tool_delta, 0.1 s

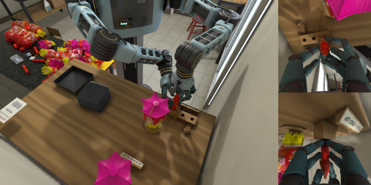R 155 592 415, 20 45 -87, 98 0 22, 1, tips 19 -8 130, 19 9 130, -19 15 131, -19 -14 130. L 170 536 423, 7 99 8, -77 1 63, 29, tips 19 22 131, 19 -23 131, -19 -23 131, -19 23 131. Base. Camera 1465, -1 78 63, 100 1 0

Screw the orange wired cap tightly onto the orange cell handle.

R499500502500499500499t500533475i500457460m500455462r500543464 L501500505500500500491t500495500i500504500m500504500r500496500 B500500500
